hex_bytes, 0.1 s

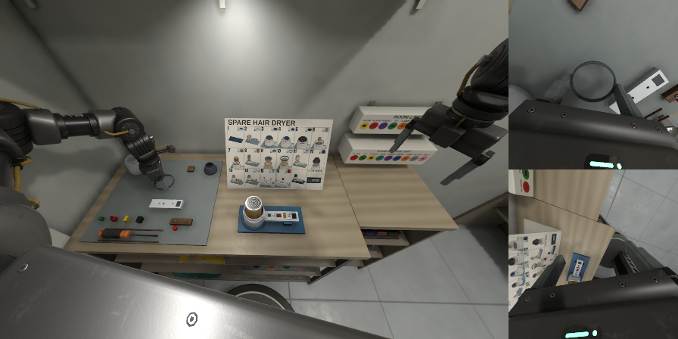R 396 302 281, 0 100 0, 52 0 -86, 110. L -387 589 443, 0 100 1, 47 0 -89, 80. Base. Camera 643, 0 76 65, 100 0 0

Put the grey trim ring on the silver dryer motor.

8008008008008008000008A38C57798008008004F1800800800
